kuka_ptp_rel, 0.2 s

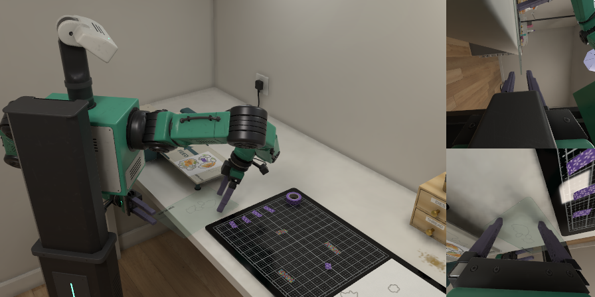R joints 48 120 -88 119 -61 58 62, 218 -324 17, -7 39 -92, -98 -18 0, 79. L joints 34 35 -89 109 139 -44 -18, 119 -128 0, -54 -84 0, 0 0 100, 25. Torso joints 700. Camera -912 -535 841, 86 15 -49, 17 -98 0

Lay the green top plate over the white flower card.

R: PTP_REL {A1 0.23, A2 1.49, A3 1.17, A4 0.97, A5 0.46, A6 1.31, A7 0.18}
R: GRIP(80.0)
L: PTP_REL {A1 -0.35, A2 -0.44, A3 -0.08, A4 0.05, A5 -0.31, A6 0.94, A7 0.06}
L: GRIP(22.1)
